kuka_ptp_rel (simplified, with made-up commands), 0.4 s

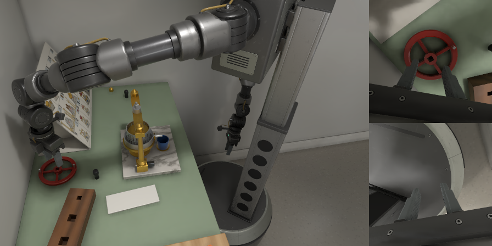R joints 5 7 -116 25 6 -5 -94, 82 -173 397, 3 24 -97, 47 -86 -19, 40. L joints 81 55 -119 60 -56 12 8, 506 593 825, 0 0 -100, -100 5 0, 46. Torso joints 798. Base. Camera -150 946 1572, 32 -68 -66, -88 -47 6

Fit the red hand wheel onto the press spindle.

R: PTP_REL {A1 -0.02, A2 0.01, A3 -0.01, A4 0.01, A5 0.05, A6 -0.01, A7 -0.01}
L: PTP_REL {A1 -5.40, A2 -2.29, A3 0.60, A4 -4.91, A5 4.37, A6 1.44, A7 -0.66}
